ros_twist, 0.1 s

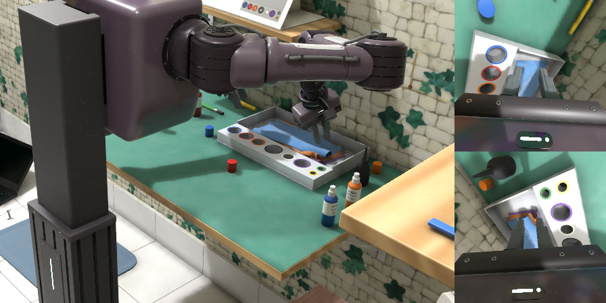R 535 -152 118, 40 0 -92, -86 36 -37, 19. L 539 141 116, 50 -1 -87, 82 33 47, 30. Base. Camera -694 -990 852, 64 61 -48, 71 -71 5

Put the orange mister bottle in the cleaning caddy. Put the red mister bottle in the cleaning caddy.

right_twist: {linear: {x: -0.071, y: -0.083, z: 0.032}, angular: {x: 0.24, y: -0.06, z: -0.61}}
right_gripper: {position: 0.023}
left_twist: {linear: {x: -0.045, y: 0.099, z: 0.022}, angular: {x: -0.33, y: 0.07, z: 0.66}}
left_gripper: {position: 0.030}
cmd_vel: {linear: {x: 0.000, y: 0.000}, angular: {z: 0.00}}
